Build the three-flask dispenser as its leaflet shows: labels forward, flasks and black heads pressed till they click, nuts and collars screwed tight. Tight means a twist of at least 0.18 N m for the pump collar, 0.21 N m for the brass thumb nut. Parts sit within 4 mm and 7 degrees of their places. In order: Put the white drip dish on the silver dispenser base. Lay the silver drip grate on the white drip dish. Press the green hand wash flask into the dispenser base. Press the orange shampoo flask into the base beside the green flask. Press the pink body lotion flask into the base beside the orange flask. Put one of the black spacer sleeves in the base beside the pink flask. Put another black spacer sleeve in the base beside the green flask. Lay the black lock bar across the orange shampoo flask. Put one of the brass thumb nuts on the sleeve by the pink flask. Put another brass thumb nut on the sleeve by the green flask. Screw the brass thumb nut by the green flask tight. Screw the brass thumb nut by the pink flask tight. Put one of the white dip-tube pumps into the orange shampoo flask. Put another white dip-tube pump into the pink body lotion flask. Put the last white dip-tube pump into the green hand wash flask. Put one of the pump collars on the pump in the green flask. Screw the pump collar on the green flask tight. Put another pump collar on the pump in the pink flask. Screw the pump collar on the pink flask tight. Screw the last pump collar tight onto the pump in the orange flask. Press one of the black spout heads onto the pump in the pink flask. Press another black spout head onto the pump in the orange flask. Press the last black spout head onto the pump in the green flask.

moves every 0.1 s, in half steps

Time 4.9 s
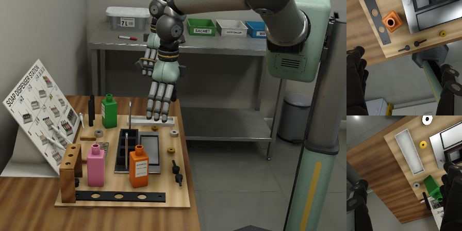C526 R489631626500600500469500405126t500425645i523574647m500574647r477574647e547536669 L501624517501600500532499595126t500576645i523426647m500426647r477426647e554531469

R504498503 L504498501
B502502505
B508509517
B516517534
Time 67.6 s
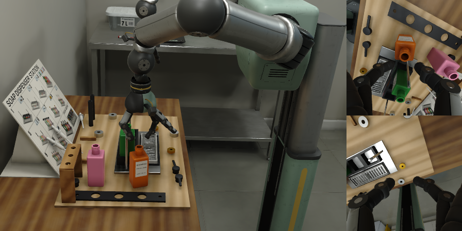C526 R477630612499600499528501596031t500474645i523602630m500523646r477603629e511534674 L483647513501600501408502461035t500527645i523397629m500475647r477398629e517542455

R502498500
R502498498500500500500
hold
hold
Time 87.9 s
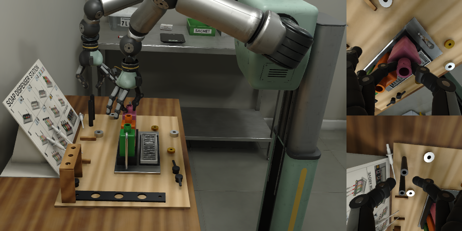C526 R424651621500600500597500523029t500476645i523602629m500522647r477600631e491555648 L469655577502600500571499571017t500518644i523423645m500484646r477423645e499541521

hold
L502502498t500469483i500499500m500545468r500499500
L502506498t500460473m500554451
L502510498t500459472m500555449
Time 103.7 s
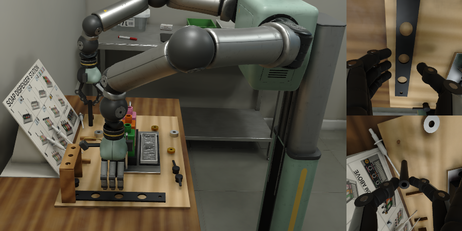C526 R425663606500600499599500488013t500484645i523600632m500514646r477601630e488562638 L466675493500600502496498600044t500531644i523470646m500470646r477470646e513561452

Rt500511495i500494505r500494505 Li500499500
R504488501t500512496i500494505m500483493r500492506 Li500499500
R504476501t500511496i500494505r500494504
R504456501i500494504
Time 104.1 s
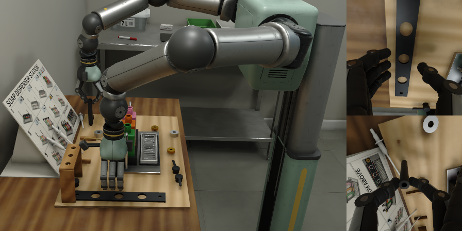C526 R425661606499600499599501488012t500485644i523593637m500514646r477589640e488561639 L466675493500600502496498600046t500533645i523469646m500469647r477469647e513561452

R507438497
R514416484i500497502r500502498
R523406467500502500500i500496503
R535402442500504500500
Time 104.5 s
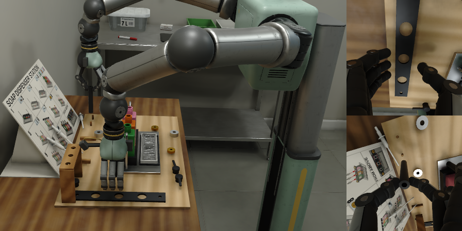C526 R427644602499600499599501488012t500485644i523589640m500514646r477584643e490551640 L466675494500600502496499600046t500533645i523469646m500469647r477469647e513561452

R548402422500506498500i500499501e513434464
R556406407500506498500i500502499e517428450
R558418403502506500500e518436444
R561440402500506500500e514452441
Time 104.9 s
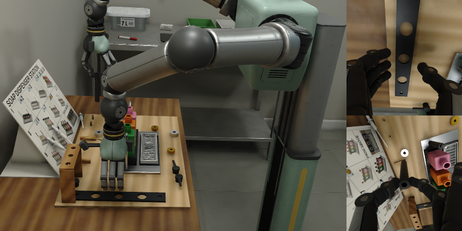C526 R438625583499600500599501483012t500485644i523588641m500514646r477584643e493536632 L466675493500600502496498600046t500533645i523469646m500469647r477469647e513561452

R558460403500506498500e515464439
R558480405500506498500e509482437
R558492403498506500500e503498438
R561500402498506500500e505500436
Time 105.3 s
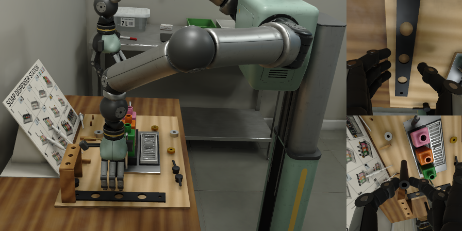C526 R451619561499600500598501479012t500485644i523589640m500514646r477584643e496530620 L466675493500600502496498600046t500533645i523469646m500469647r477469647e513561452

R560500404500506500500e512492427
R560496404500506500500e515496425
R558498405498506500500e513508425
R552504417498506500500
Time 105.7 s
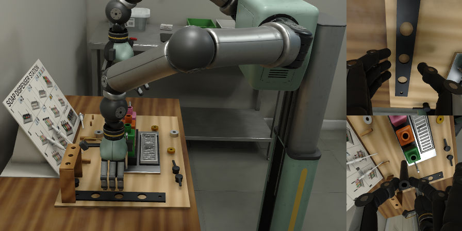C526 R463619539500600500597500474012t500485644i523589640m500514646r477584643e499530604 L466675493500600502496498600046t500533645i523469646m500469647r477469647e513561452

R542510433
R531516452500504500500
R518516474
R512510490498500500500
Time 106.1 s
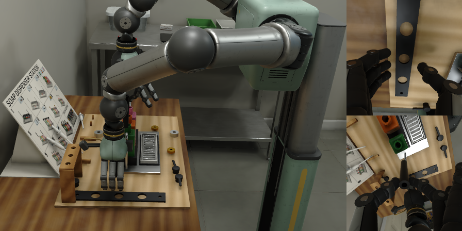C526 R470623528500600501596501471012t500485644i523589640m500514646r477584643e500533595 L466675493500600502496498600046t500533645i523469646m500469647r477469647e513561452

hold
hold
hold
hold
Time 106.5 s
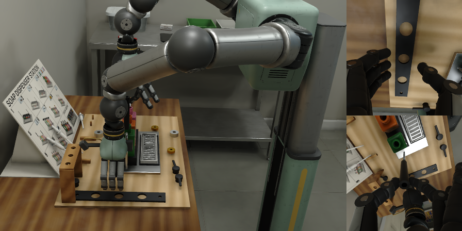C526 R470623527500600500596500472012t500485644i523589640m500514646r477584643e500533595 L466675493500600502496498600046t500533645i523469646m500469647r477469647e513561452

hold
R502502502
R502508502
R503514505
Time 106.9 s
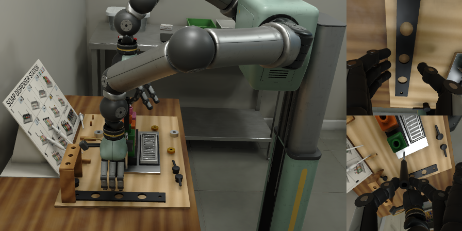C526 R470624527500600500596500472012t500485644i523589640m500514646r477584643e500534595 L466675493500600502496498600046t500533645i523469646m500469647r477469647e513561452

R503516505
R503518505498500498500
R504518503
R502514502
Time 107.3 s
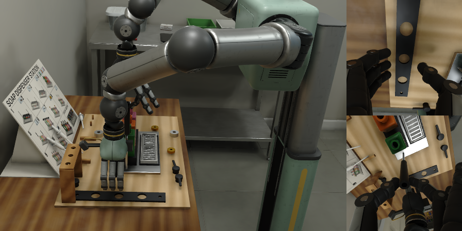C526 R470628527501600499596499472012t500485644i523589640m500514646r477584643e499536595 L466675493500600502496498600046t500533645i523469646m500469647r477469647e513561452

R502508502
hold
hold
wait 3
R503498505
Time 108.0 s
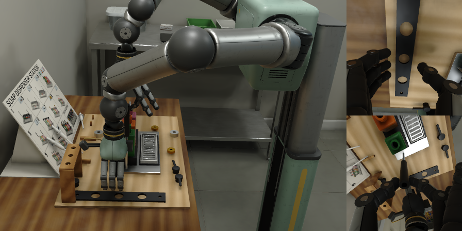C526 R470629527501600499596499472012t500485644i523589640m500514646r477584643e498537595 L466675493500600502496498600046t500533645i523469646m500469647r477469647e513561452

hold
hold
hold
R502510502
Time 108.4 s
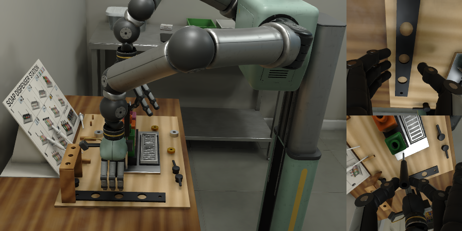C526 R470629527501600499596499472012t500485644i523589640m500514646r477584643e498537595 L466675493500600502496498600046t500533645i523469646m500469647r477469647e513561452

R502524502
R503546505
R503562505
R504574503
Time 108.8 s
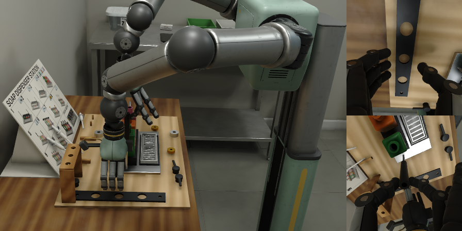C526 R470639528501600499596499472012t500485644i523589640m500514646r477584643e496543595 L466675493500600502496498600046t500533645i523469646m500469647r477469647e513561452

R502576502
R504574503
R504564503e496538485
R502550502
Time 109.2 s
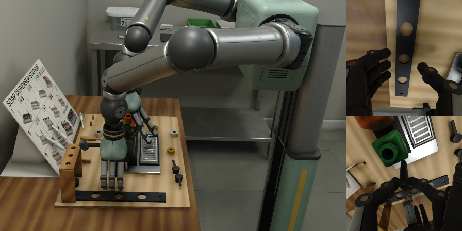C526 R470655527501600499596499472012t500485644i523589640m500514646r477584643e494552593 L466675493500600502496498600046t500533645i523469646m500469647r477469647e513561452

R502536502
R504524503
R502512502
hold
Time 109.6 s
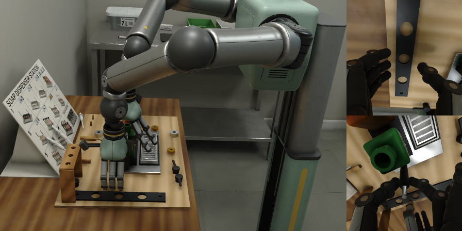C526 R470661527501600499596499472011t500485644i523589640m500514646r477584643e494556592 L466675493500600502496498600046t500533645i523469646m500469647r477469647e513561452

hold
Rt500509497m500487495r500504498 L512498502
Rt500503499m500496499r500501499 L526498504
R501500504t500499500m500501500r500499500 L544498504e520518475
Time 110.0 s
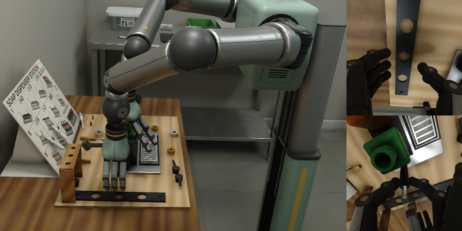C526 R470661527501600499596499472012t500485644i523589640m500514646r477585642e494556592 L468675493500600502496498600046t500533645i523469646m500469647r477469647e514561451

L554498504e524520471
Rt500499500r500500501 L548498503e519510479
Rt500499500m500500499r500502499 L532496505
R501488504t500496500i500502498m500503500r500504498 L516498504
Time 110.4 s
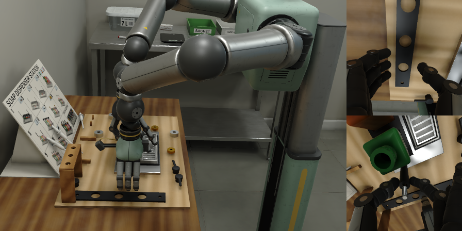C526 R470661527501600499596499472015t500483644i523589640m500516646r477584643e494556592 L478675494500600502496498600046t500533645i523469646m500469647r477469647e519563446

R501476504t500495500m500504500
R502452502i500504497r500504498
R503436505t500498500i500508494r500509494 L504498501
R506434517500498500500t500495500i500509493m500504500
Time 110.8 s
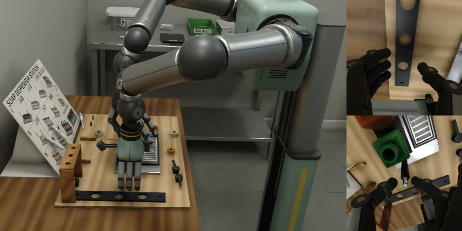C526 R470653528501600499596499472023t500479644i523593637m500520646r477590639e494551594 L478675494500600502496498600046t500533645i523469646m500469647r477469647e519563446

R511442536500494500500t500492500i500508494m500508500r500505496
R517462563498488500500i500506495r500508493
R522482586496484499500e485472591
R527494605494480499500i500501499r500508493e489474607
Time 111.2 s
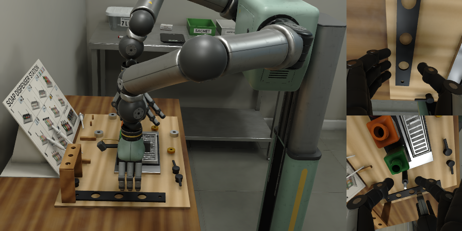C526 R473644540500600497598499479038t500472644i523600631m500527646r477595636e492543608 L478675494500600502496498600046t500533645i523469646m500469647r477469647e519563445

R532498616494478499500i500503497r500506495e493480618
R533504620494478499500r500506495e501488621
R534512618494478499500r500506495e508496616
R534532616494478499500r500504496e510512611
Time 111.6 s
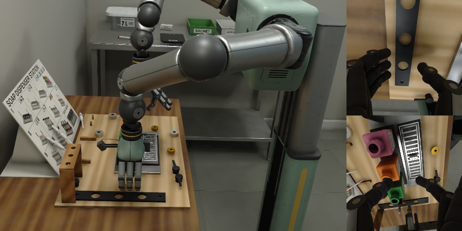C526 R479645565501600493600499496039t500471644i523600631m500528646r477600632e492539635 L478675494500600502496498600046t500533645i523469646m500469647r477469647e519563445

R532554618494478501500r500503497e513528607
R533576620494476501500e517542607
R532588616494478501500e519566606
R530588603494480501500e525592607
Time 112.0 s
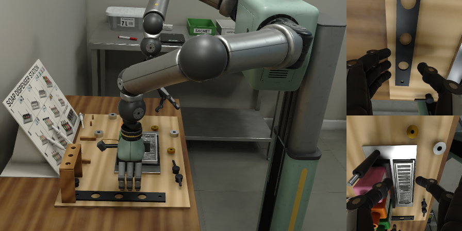C526 R486661590502599488599500513039t500471644i523600631m500528646r477602629e496548659 L478675494500600502496498600046t500533645i523469646m500469647r477469647e519563445

R526576589496484501500e534598602
R519552563498488502500e532580571
R513530538500492500500
R508514517500496500500
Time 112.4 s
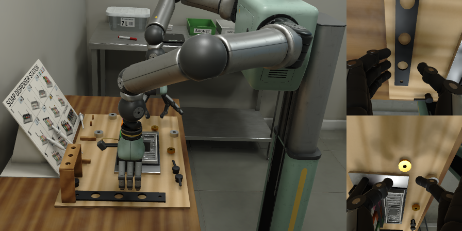C526 R490673604503599486597500523039t500471644i523600631m500528646r477603629e503564676 L478675494500600501496499600046t500533645i523469646m500469647r477469647e519563445

hold
hold
hold
L502498502
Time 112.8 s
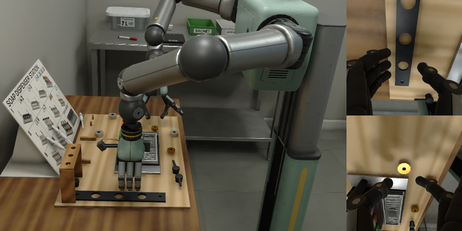C526 R490674605503599486597501523039t500471644i523600631m500528646r477603629e503564676 L478675494500600502496498600046t500533645i523469646m500469647r477469647e519563445

hold
R500498498
hold
hold
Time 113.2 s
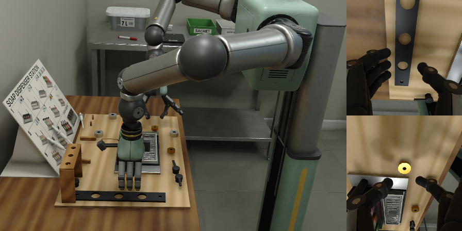C526 R489674604503599486597501523039t500471644i523600631m500528646r477603629e503564676 L478675494500600501496499600046t500533645i523469646m500469647r477469647e519563445

hold
L502506500
L502516500
L502528498
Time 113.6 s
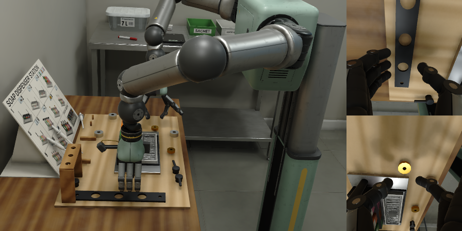C526 R489674604503599486597501523039t500471644i523600631m500528646r477603629e503564676 L478677494500600501496499600046t500533645i523469646m500469647r477469647e519564446

L502538498
L502538500
L502532500
L502522502500500500500e495528503
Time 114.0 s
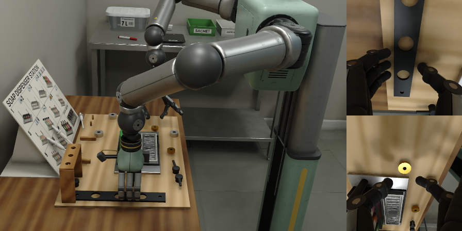C526 R489674604503599486597501523039t500471644i523600631m500528646r477603629e503564676 L478685494500600502496499600046t500533645i523469646m500469647r477469647e517569447

L504514501e500528500
hold
hold
hold
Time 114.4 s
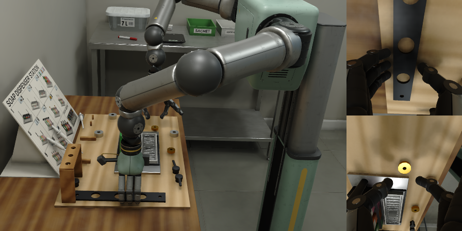C526 R489674604503599486597501523039t500471644i523600631m500528646r477603629e503564676 L478687494501600501496499600046t500533645i523469646m500469647r477469647e518572447

Lt500498500i500501500m500502500r500502500
Lt500495500i500505500m500505500r500505500
Lt500495500m500505500r500505500
Lt500495500i500505500m500505500r500505500
Lt500495500i500505500m500505500r500505500
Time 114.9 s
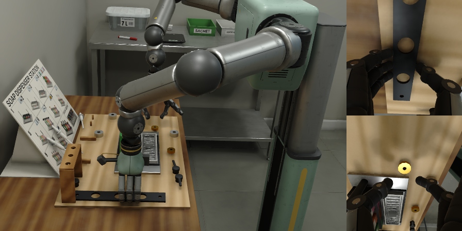C526 R489674604503599486597501523039t500471644i523600631m500528646r477603629e503564676 L478686494501600501496499600037t500528645i523473646m500474647r477474647e518572447

Lt500495500i500505500m500505500r500505500
L502498502t500499500i500505500m500501500r500501500
L502498502t500494498i500502499m500503499r500503499
hold
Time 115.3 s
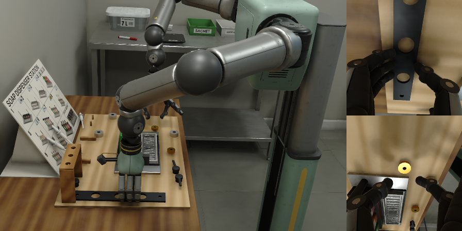C526 R489674604503599486597501523039t500471644i523600631m500528646r477603629e503564676 L478686494501600501496499600032t500525645i523477646m500476647r477476647e518572447

Lt500494498i500502499m500504499r500504499
L502498500t500495499i500502500r500504499
Lt500496499i500502500m500504499r500504499
L502498502t500496499i500503500m500504499r500504499
Lt500495498
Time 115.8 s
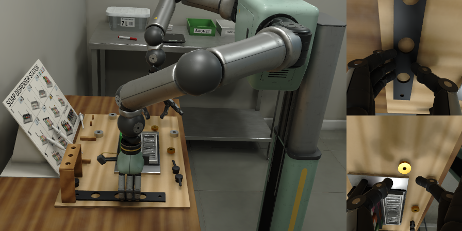C526 R489674604503599486597501523039t500471644i523600631m500528646r477603629e503564676 L478686494501600501496499600024t500520643i523479646m500479646r477479646e518572447

Lt500494498i500503499m500504499r500504499
Lt500493498i500504499r500505499
Lt500492498m500505499
hold
Lt500490497i500505499m500506499r500506499
Lt500490496m500506498r500506498
Lt500489496i500506498r500507498
Lt500488496m500507498
L502498500t500487495
L502496500t500486495i500507498m500508498r500508498
L504492501
L504490501t500485493i500508497m500509497r500509497
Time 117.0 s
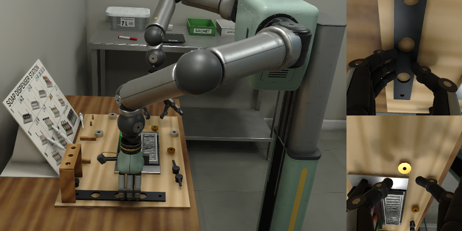C526 R489674604503599486597501523039t500471644i523600631m500528646r477603629e503564676 L478685494501600502496499600023t500520644i523479646m500479646r477479647e518571446

L506490503
L509490505t500483493i500509497r500510497
L517486510
L524480514t500481492m500510496r500510496
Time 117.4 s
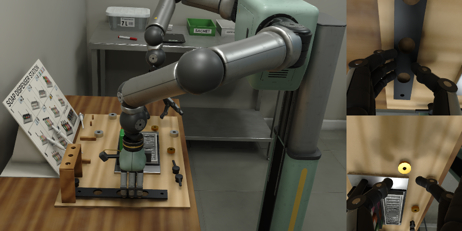C526 R489674604503599486597501523039t500471644i523600631m500528646r477603629e503564676 L480683495501600501496499600023t500520644i523479646m500479646r477480646e519571446

L528476516
L526476516t500480491i500510496m500511496r500511496
L520476513
L513470508t500478490i500511496m500512496r500512496
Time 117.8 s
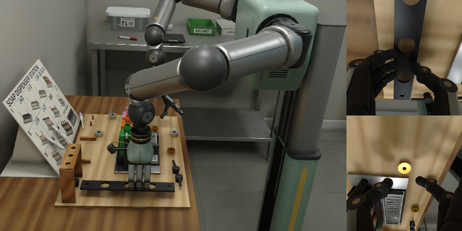C526 R489674604503599486597501523039t500471644i523600631m500528646r477603629e503564676 L485678498501600501496499600023t500520644i523479646m500479646r477480646e520568444

L506456503
L504440503t500477489i500512496m500513496r500513496
L504424501500500498500
L504416501t500475488i500513495m500514495r500514495
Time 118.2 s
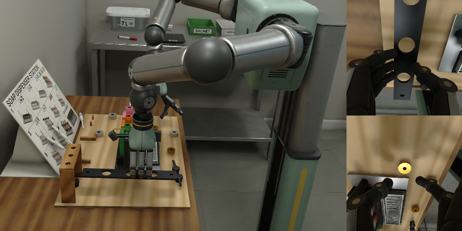C526 R489674604503599486597501523039t500471644i523600631m500528646r477603629e503564676 L486666498501600501496499600023t500520644i523479646m500479646r477480646e522563442

L501410504500498500500e510450499
L501414510500494500500t500474487i500514495m500515495r500515495e505436511
L496424526500484500500e493442521
L492440545500472498500t500473486i500515495r500516494e476450539
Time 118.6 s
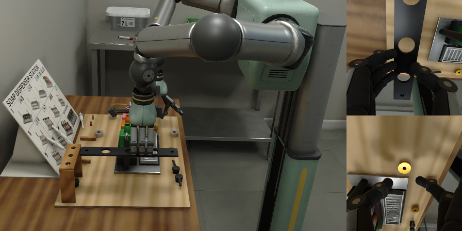C526 R490674604503599486597501523039t500471644i523600631m500528646r477603629e503564676 L485648501501600502490498600023t500520644i523479646m500479646r477480646e524551443

L484460568500458500500e460456557
L480476586498446500500t500471485m500516494e445472571
L478490598500438500500e438492578
L477496602500434500500t500470484i500516494m500517494r500517494e440500580
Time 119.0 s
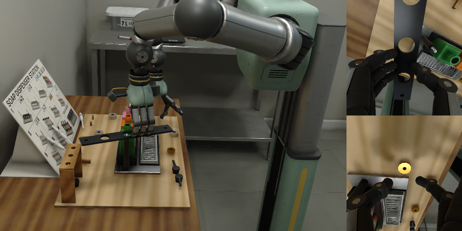C526 R489674604503599486597501523039t500471644i523600631m500528646r477603629e503564676 L481643518502600501454500589023t500520644i523479646m500479646r477480646e514544457

L477498602500434500500e447490589
L480498600500436502500t500469483i500517494m500518493r500518493e452492594
L480498600500436502500t500468482i500518493r500519493e457504589
L480498600502434500500e461514587
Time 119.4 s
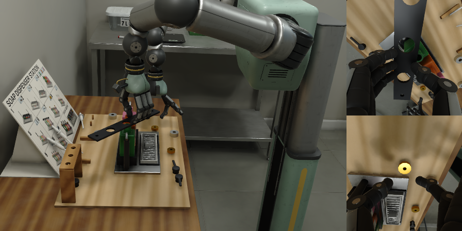C526 R489674604503599486597501523039t500471644i523600631m500528646r477603629e503564676 L476643540502600501418501557023t500520644i523479646m500479646r477480646e503543477

L478498598502434500500t500467481m500519492r500520492e469508592
L478500596500436502500e476500598
L482504586500442502500t500465480i500519493m500520492e481508590
L485508575500450502500e485518575
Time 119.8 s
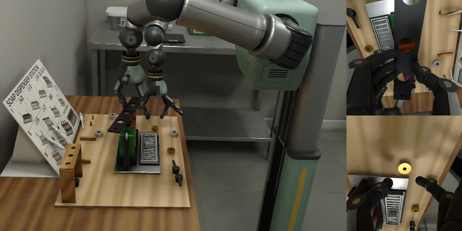C526 R489674605503599486597501523039t500471644i523600631m500528646r477603629e503564676 L471643561502600501401502513023t500520644i523479646m500479646r477480646e498544497

L491514551500466500500t500464478i500520492m500521491r500521491
L496516530502480500500
L499510510502490502500
Lt500463477i500521492m500522491r500522491
